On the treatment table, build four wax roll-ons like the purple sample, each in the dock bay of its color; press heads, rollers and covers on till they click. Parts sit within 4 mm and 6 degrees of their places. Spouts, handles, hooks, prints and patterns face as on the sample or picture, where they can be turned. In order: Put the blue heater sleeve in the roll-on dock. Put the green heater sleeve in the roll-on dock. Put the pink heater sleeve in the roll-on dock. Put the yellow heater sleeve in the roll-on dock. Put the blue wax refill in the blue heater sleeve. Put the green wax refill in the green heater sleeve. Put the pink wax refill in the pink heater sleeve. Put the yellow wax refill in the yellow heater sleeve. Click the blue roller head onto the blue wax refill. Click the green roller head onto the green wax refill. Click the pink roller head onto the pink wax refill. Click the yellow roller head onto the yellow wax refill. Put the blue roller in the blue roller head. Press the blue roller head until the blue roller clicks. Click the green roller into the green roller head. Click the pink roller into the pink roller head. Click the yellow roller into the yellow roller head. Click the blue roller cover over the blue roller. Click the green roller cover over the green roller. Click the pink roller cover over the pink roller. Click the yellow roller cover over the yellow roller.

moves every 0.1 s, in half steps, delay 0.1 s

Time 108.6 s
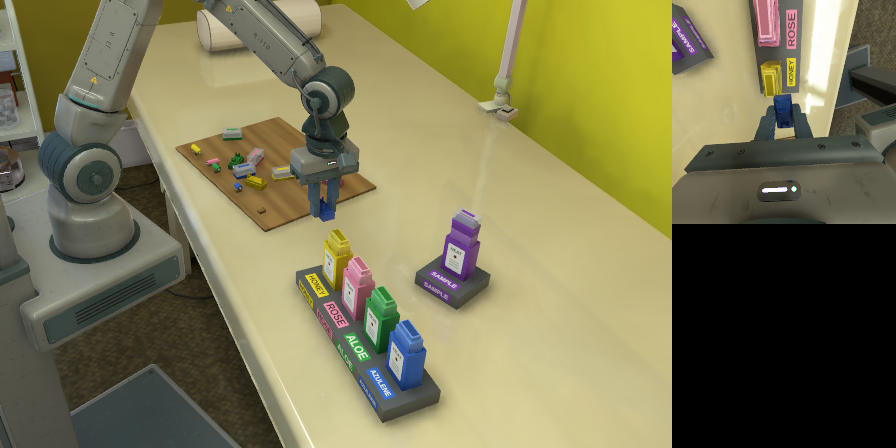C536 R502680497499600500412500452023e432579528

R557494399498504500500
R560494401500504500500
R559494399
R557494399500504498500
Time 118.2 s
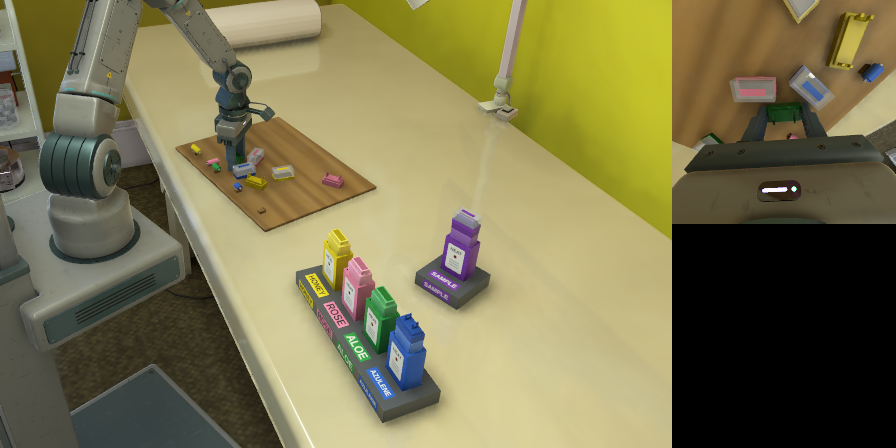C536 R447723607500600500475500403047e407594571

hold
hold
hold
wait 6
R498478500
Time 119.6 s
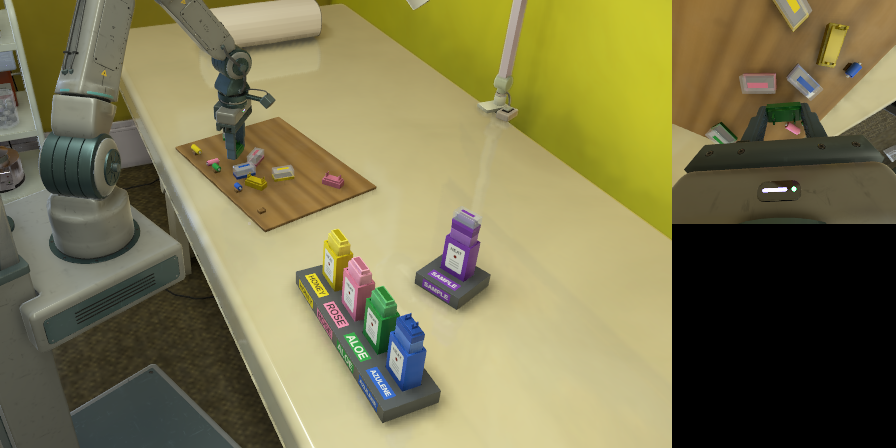C536 R448711605500600500475500403047e405589566

R540434425498492500500
R551452410500490500500
R552462404500488500500
R552468404498488500500
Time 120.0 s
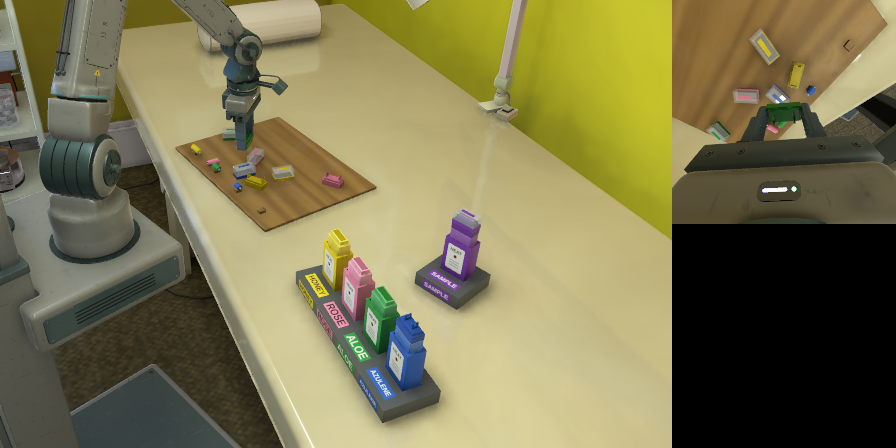C536 R456698590500600501482501402047e405580551

R552470404498488500500
R554472402500486500500
R554472402500486500500
R554472402498486498500
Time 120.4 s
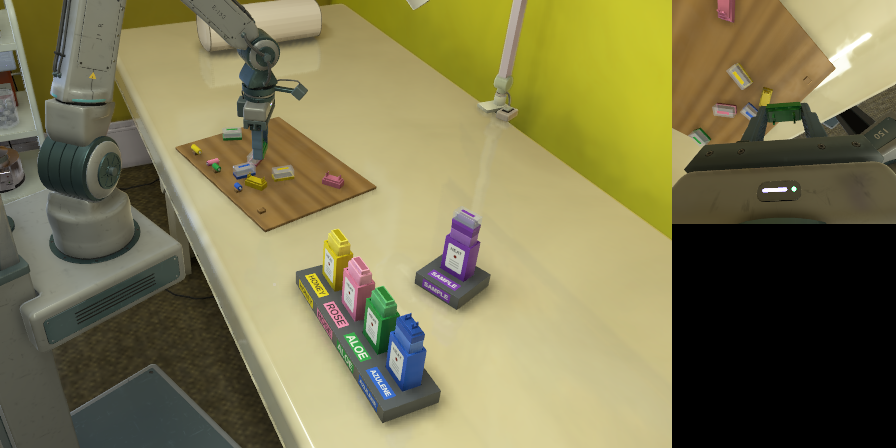C536 R467692570500600501491501400047e409575539

R552472404498488498500
R552474402500488500500
R554476402500486500500
R554478402498486500500
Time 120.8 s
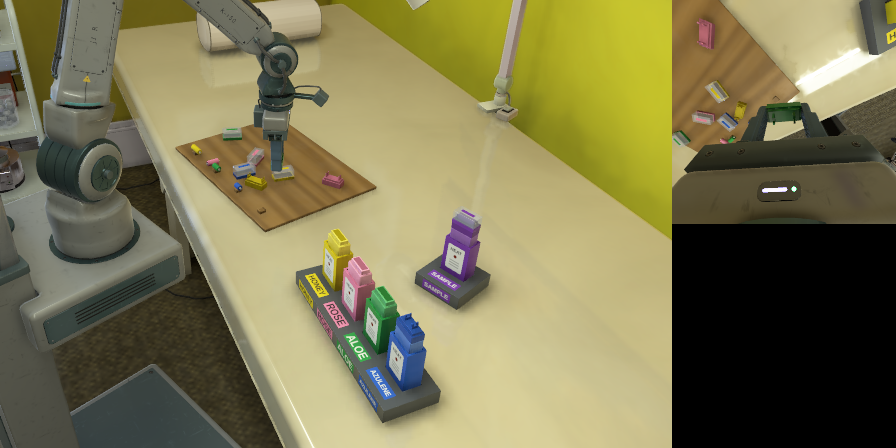C536 R476687552500600500499500400047e412573530

R554478402498486500500e519502488
R554480402500486500500
R554484402500486500500
R554486400498486498500
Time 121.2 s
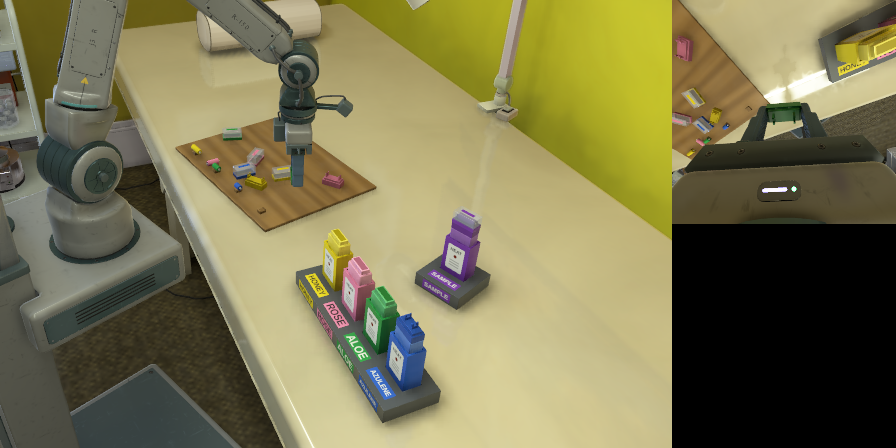C536 R489682529499600501511501401047e416573526

R554486402498486498500
R554488402500486500500
R555490399500486500500
R555492399500486500500
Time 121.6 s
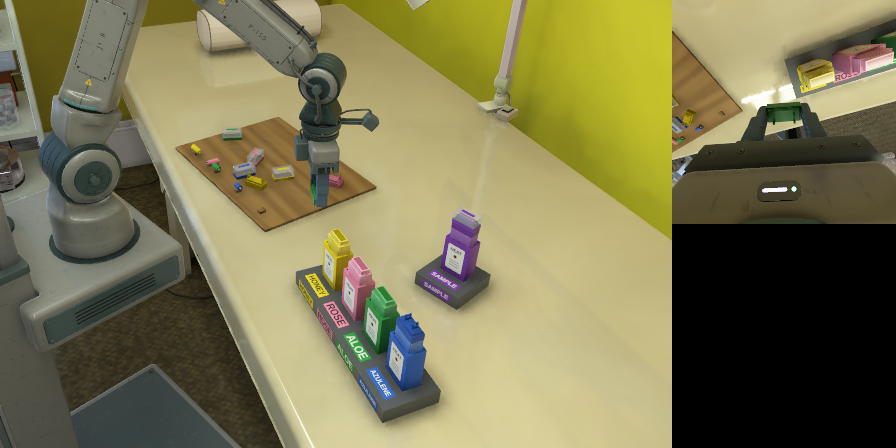C536 R500680509499600500521501402047e424575524

R554492400498486498500
R554494402498486498500
R554494402500486500500
R554494402500486500500
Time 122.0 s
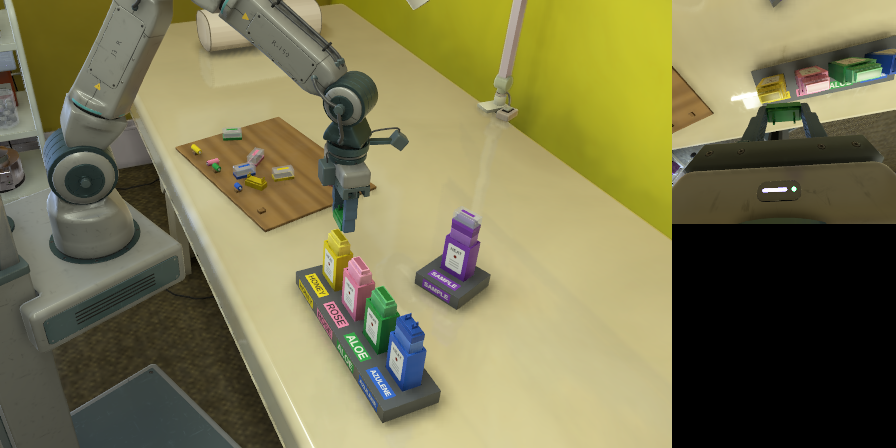C536 R511678488500600500531500405047e437580520

R554494400500488500500
R554496402500488498500e564542461
R552498404500490498500
R540508425498492498500
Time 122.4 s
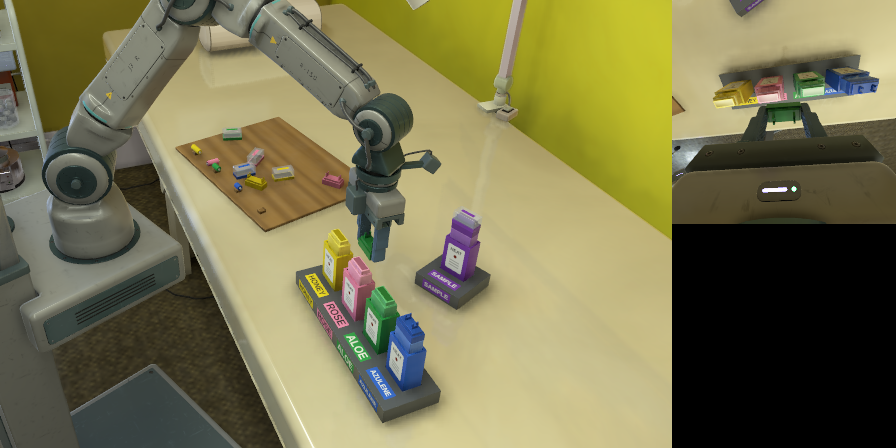C536 R521677470499600501538501408047e450587512

R527516449
R514514476500498500500
hold
hold
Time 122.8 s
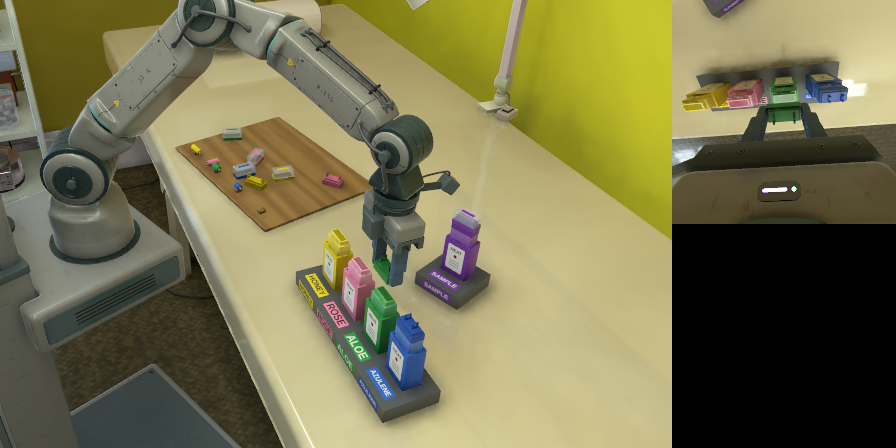C536 R527680458500600500542501409047e458594505

hold
hold
R500518500
R502534500
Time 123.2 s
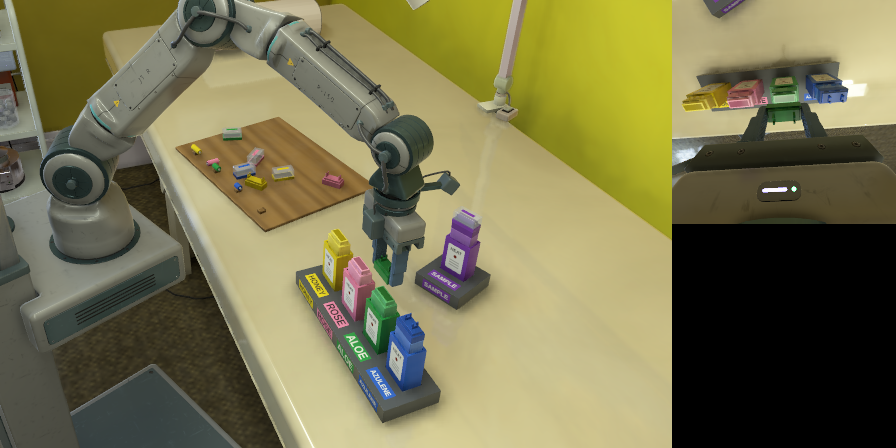C536 R527680458500600500542500409047e458594505

R502542500
R502536498
R500528498
R500522500
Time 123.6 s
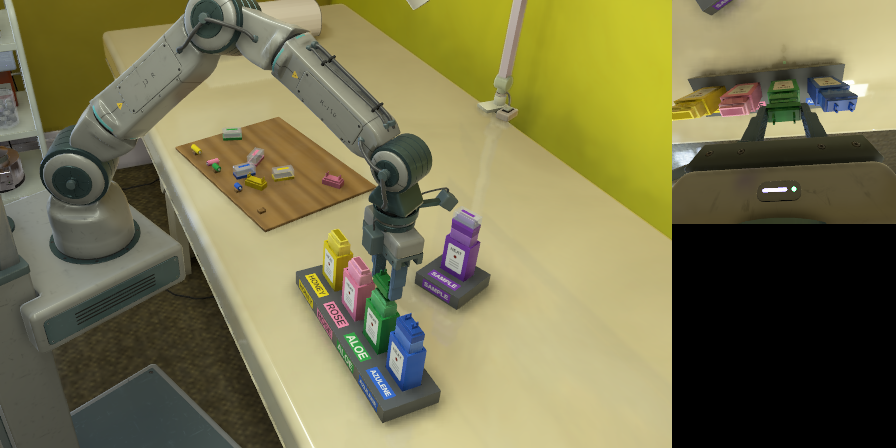C536 R527688458500600500542500409047e460596505

R500522502
R498520500
R498522500
R500528500500500500500
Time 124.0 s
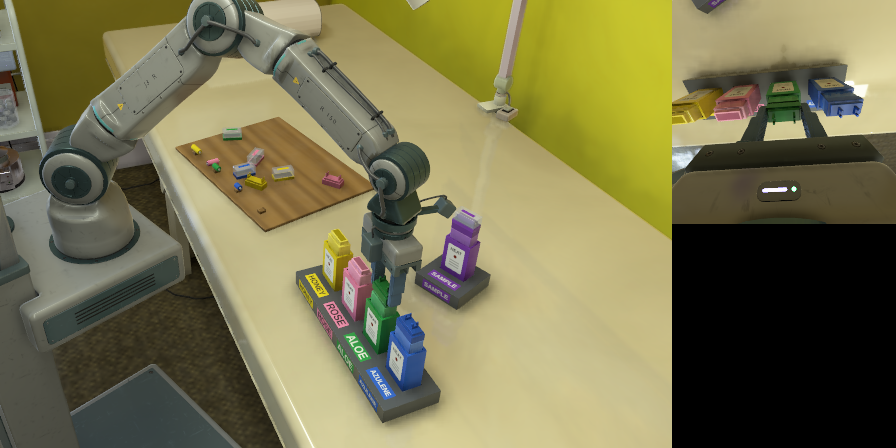C536 R527690458500600500542500409047e461597505

R500534500
R500538500
R500538500
R502528500
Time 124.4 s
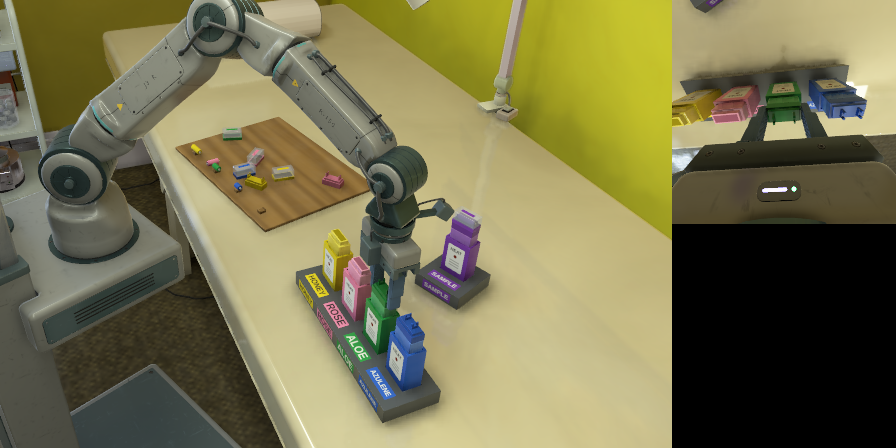C536 R527692458501600500542500409047e462597504

R500516500
R500502500
R500500500
hold
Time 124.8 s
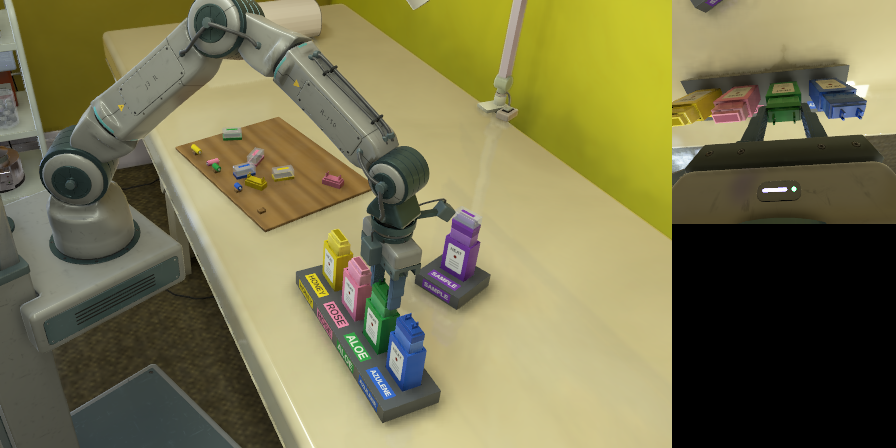C536 R527692458500600500542500409047e461597504

R500500500
hold
R500500500498500500517
hold
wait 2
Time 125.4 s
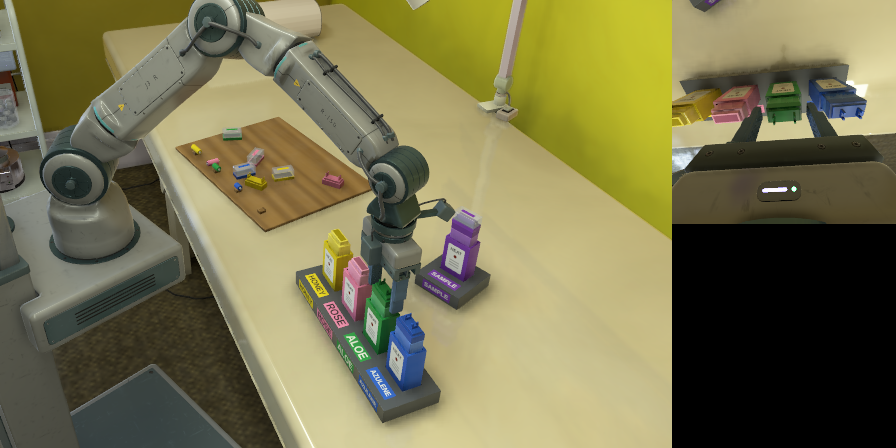C536 R527692458500600500542500409064e461597505

R500496500
R500474500
R500450502
R497424512500502500500
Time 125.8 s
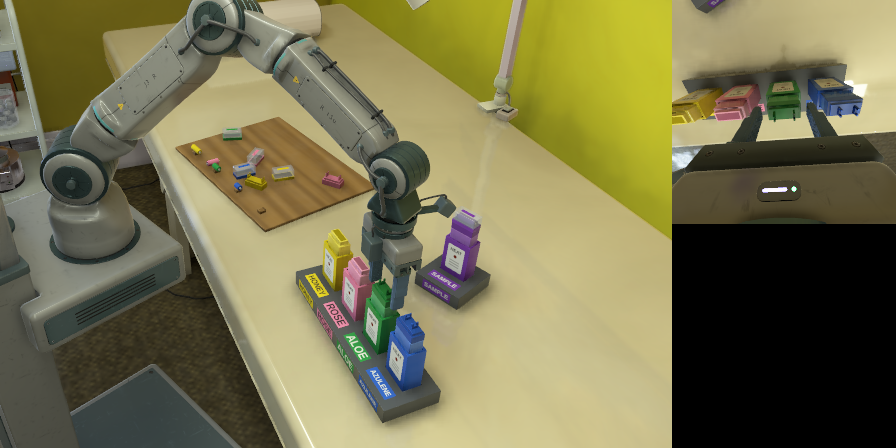C536 R527689458500600500542500409064e461596505

R493414531500504500500
R489438566500510500500e464468540
R484474596500516500500e464472556
R482502615502520502500
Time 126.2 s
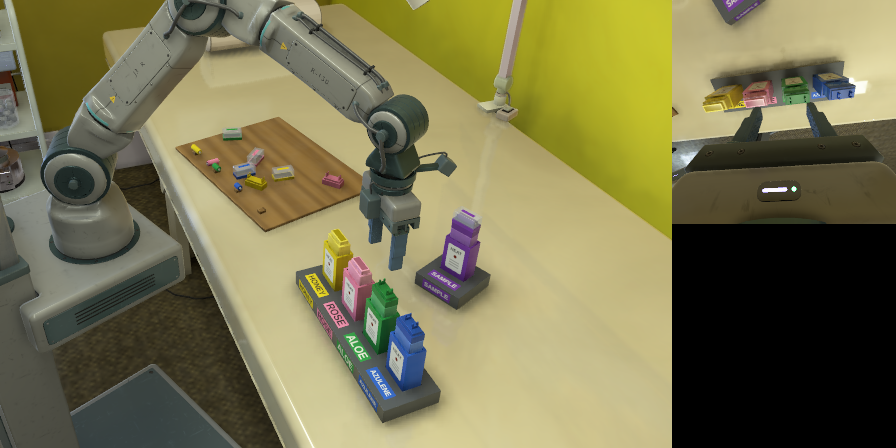C536 R525675467500600500537499407064e454590509

R480508617502522502500
R482510615500522500500
R482510615500522500500
R482514615500524500500
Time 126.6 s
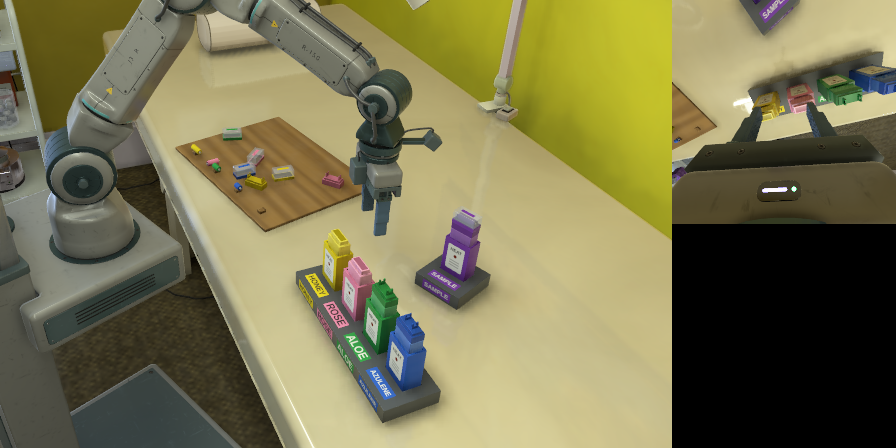C536 R522676491500600500522500403064e447586521

R482516613500524500500
R482520615500522500500
R480522613502522500476
R482526611502522500500e482508552
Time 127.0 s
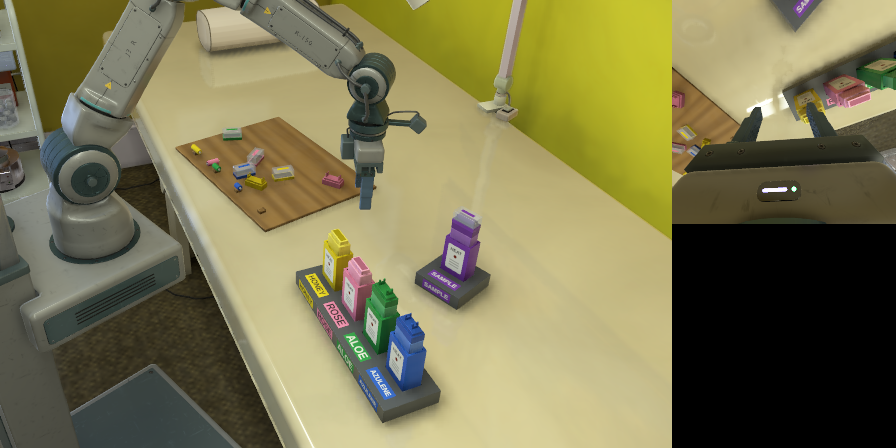C536 R518680515500600499506499400064e440584530

R482530611502524500500
R484534612500522500500
R482536611500522500500
R481540607500522502500
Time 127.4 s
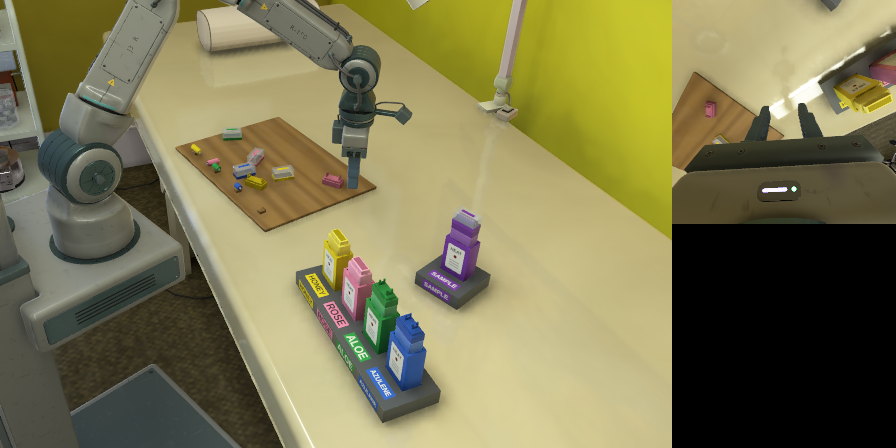C536 R515686537500600499489499401040e437586541

R483544606502522500500
R483546606502520500500
R483546604500520500500
R483546604500520500500
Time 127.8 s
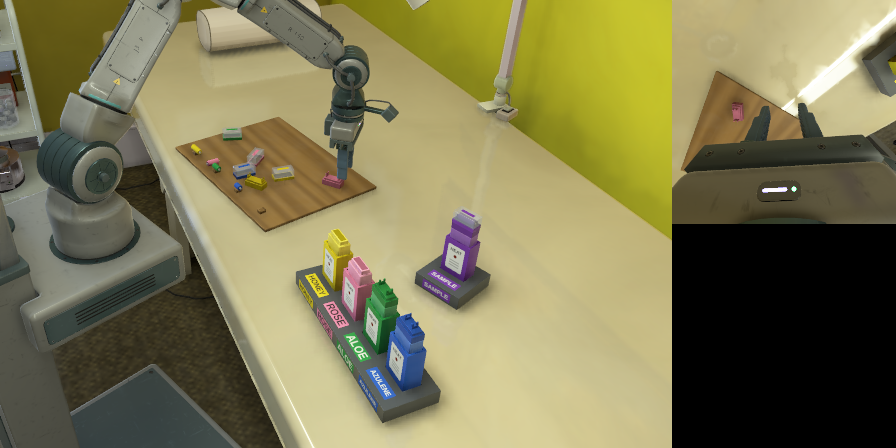C536 R512694557500600500476500403040e435591552

R483548604500520500500
R483548604502520500500e491546561
R484550598502516500500
R486548576500512500500
